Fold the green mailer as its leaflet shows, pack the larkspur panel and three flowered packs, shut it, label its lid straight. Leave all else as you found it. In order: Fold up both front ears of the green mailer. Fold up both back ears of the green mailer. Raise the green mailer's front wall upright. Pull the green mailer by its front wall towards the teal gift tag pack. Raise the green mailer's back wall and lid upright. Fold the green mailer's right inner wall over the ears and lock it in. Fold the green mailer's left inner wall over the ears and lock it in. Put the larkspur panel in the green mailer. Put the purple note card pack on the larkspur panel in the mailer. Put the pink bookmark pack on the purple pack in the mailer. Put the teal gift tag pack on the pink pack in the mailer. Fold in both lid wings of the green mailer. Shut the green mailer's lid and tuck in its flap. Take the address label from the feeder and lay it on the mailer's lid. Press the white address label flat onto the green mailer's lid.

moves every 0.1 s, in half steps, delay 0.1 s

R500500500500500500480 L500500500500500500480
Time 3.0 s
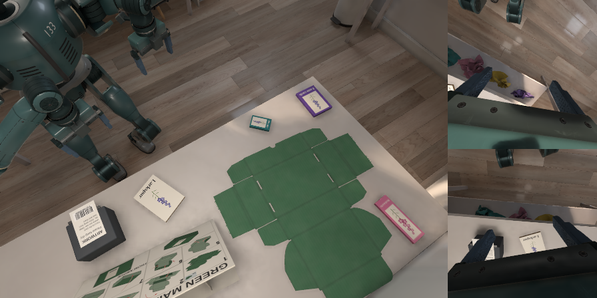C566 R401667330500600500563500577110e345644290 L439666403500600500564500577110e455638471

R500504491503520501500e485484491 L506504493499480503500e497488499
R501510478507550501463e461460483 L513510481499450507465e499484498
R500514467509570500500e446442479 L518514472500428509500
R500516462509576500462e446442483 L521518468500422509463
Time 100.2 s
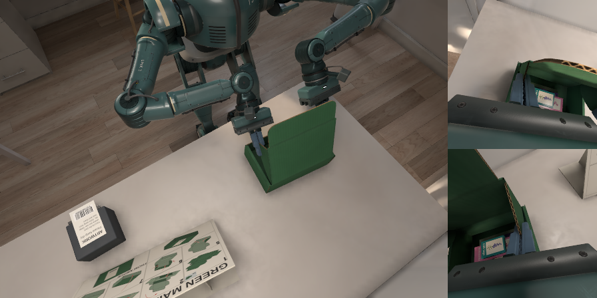C566 R525682326532556424407505465002e436648343 L572672347537564433414495448002e611629429

R497528512468498488500e510482498 L495530522472500482500
R498522510477496493500e529410496 L499524516480504485500
R503518512483494497500e566360505 L501518513487504486500
R495516504486494498500e579358519 L500516509490504487500
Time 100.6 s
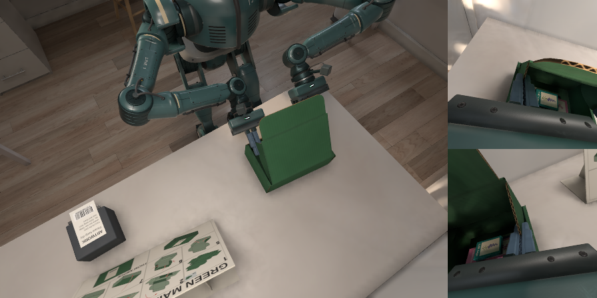C566 R524686327538539416408505461002e438642343 L571677351540548422413495452002e612633430

R493508499491496500500e555406519 L498510505
R492502497498500501500e520464510
hold
hold
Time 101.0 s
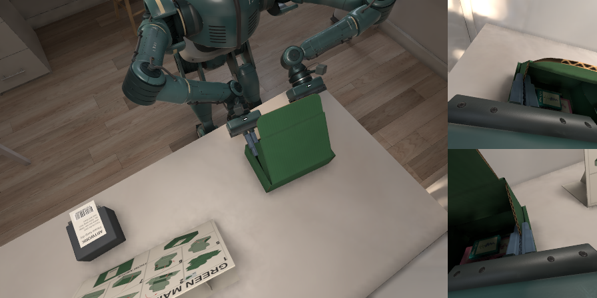C566 R523688327540534415409503459002e449622346 L571678352541544420411497454002e613635430

hold
L504502500500498500520
L504500505
L498490521503500497500
L486480537503504497500
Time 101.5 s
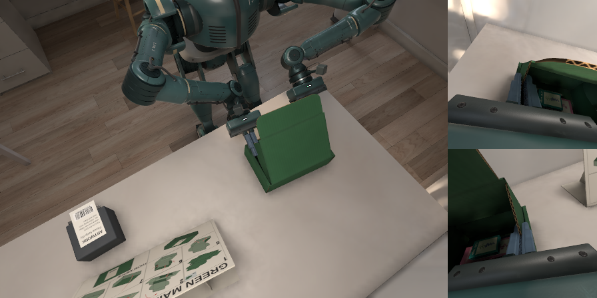C566 R523688327539534414409503459002e449622346 L571678352541543420412497453012e613635430

L477474546500500500500e503480505
L479472545501498502513
L502464532516512497500
L532456521533530491516
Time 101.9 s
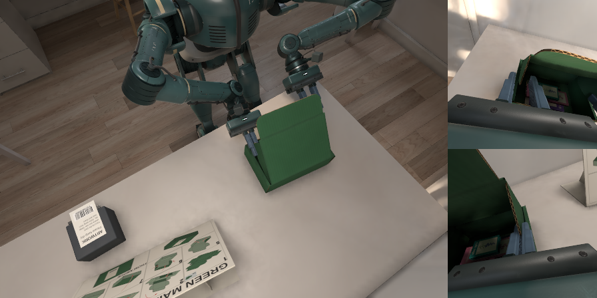C566 R523687327539534414409503459002e449622346 L567672362540545420411499455035e615630434

L545448517541540488500
L543446513542542487509
L536444501541542483500
L526442490537542481500
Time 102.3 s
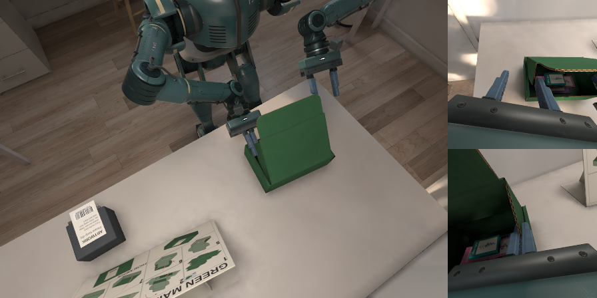C566 R523688327539534414409503460002e449622346 L575663365526562426403515479053e620623452

L513444476536542477500
L503446468533542472500
L490456463529542467500e467454453
L476468463523542465500
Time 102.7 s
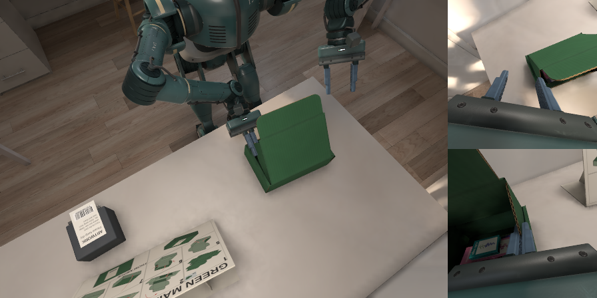C566 R523688327539534414409503460002e449622346 L579651360517576438406532514053e617616452

L460484461520540462500
L447496461515540460500
L438504460511540457500
L434508462511540457500
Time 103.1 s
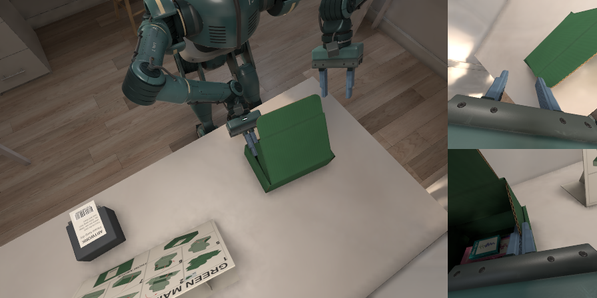C566 R523688327539534414409503460002e449622346 L570647351521580444431553549053e606607436

L431510461511542457500
L436512466508538461500e443478447
L454520490506524475500
L473526517
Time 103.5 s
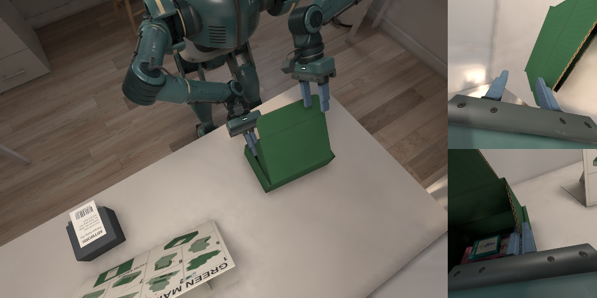C566 R523688327539534414409503460002e449622346 L556649344529577443465564568053e595603425

L486538531
L487546530
L492558521500500500503
L497566508502500499503
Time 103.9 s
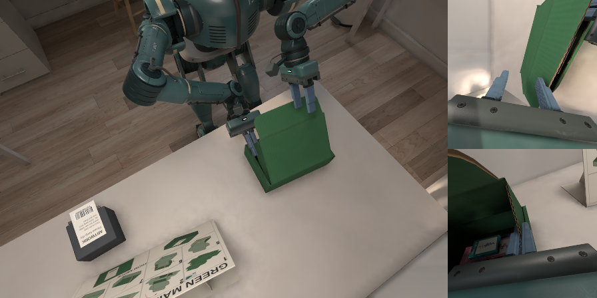C566 R522688327539532414409503459002e450623346 L552657349529576442467565568052e596605425

L506564493503500501500
L511556482
L513542476
L512530479
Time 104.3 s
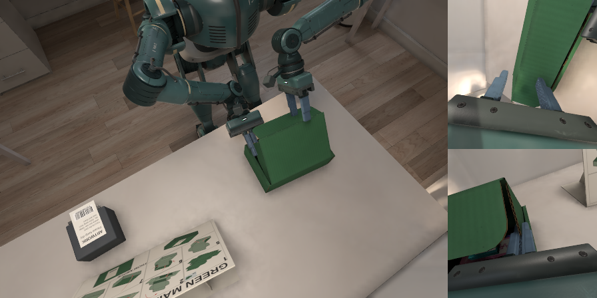C566 R522688327539533414409503459002e449623346 L553667347529576442467565569055e597610422

L505512496
L497496512
L491482524e496480511
R500500500500500500518 L488478527
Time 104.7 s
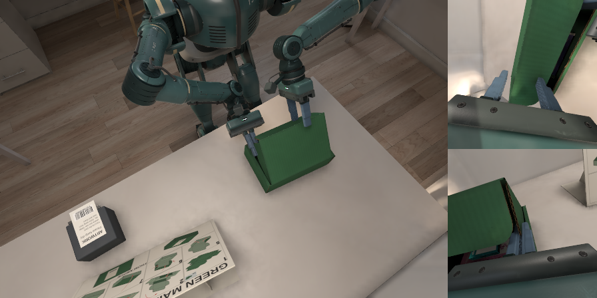C566 R523688327539534414409503459002e449622346 L553668347528577442467564569055e597609422

R501500502499498503500 L493486519
R500498504 L498494505
R494494520 L500500500
R484486536e502488504
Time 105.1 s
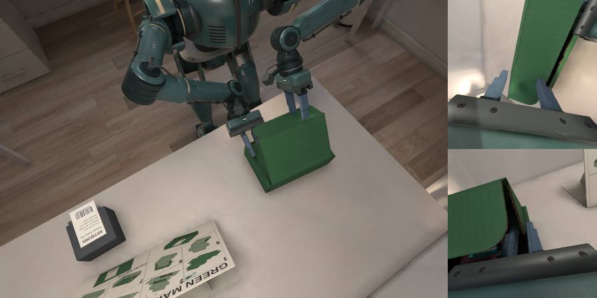C566 R522687328539534415409502459020e449622346 L552666350528577442467564569055e597607423

R479482545
R474480539503500501540 L500502500
R451478503513498505540 L497508503
R430474462526496508540 L495514509
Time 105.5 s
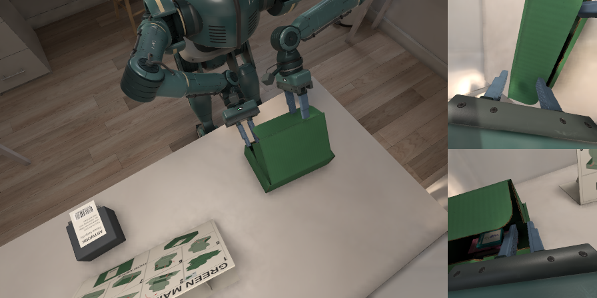C566 R518684336539535415409502459020e448620346 L552666350529577442467564569055e597607423

R435476435534496511540e335482534 L494518511
R459484424534496511540e368514530 L495518509
R495494412534496511540e429530513 L499518507
R521502407534496511540 L498514505
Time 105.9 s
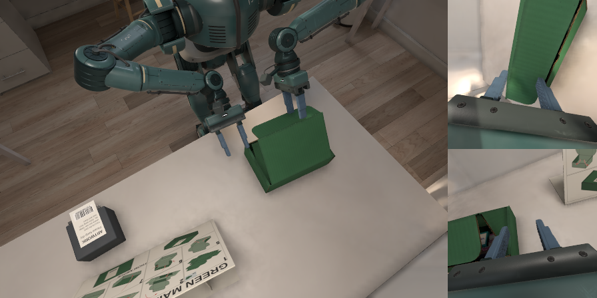C566 R506679322538557427410505457060e416618352 L551669352528577442467564569055e597608423

R543506412534494511540 L499508503
R559508422534494511536
R573514442534496511500 L500502500
R586518462534496511500
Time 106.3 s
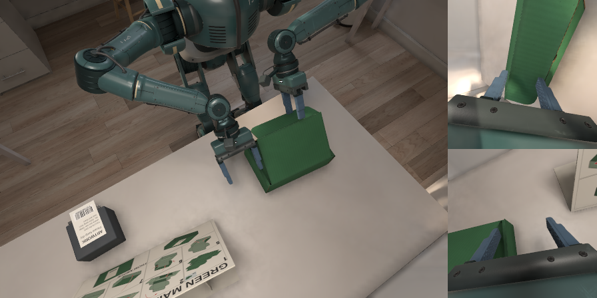C566 R516681304535576445411509456096e429617349 L551670353529577442467564569055e597608422

R600522483534496511500
R607528497534496511500
R607538512534494511500
R600546526534494511500
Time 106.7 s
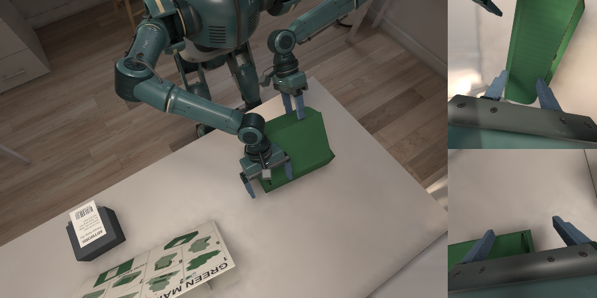C566 R536685300530589466411513456110e454624346 L551670353528577442467564569055e597609422

R594556541534496511500
R584558545531496510500
R552540531519498507500
R518514511
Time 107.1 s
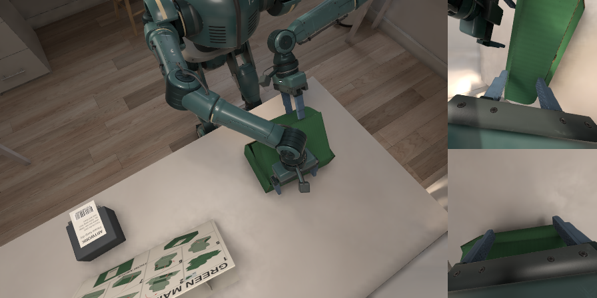C566 R555696309523597489411517457110e477635351 L551670353528577443467564569055e597609422

R500500500500500500500
hold
R499500498
R497500499
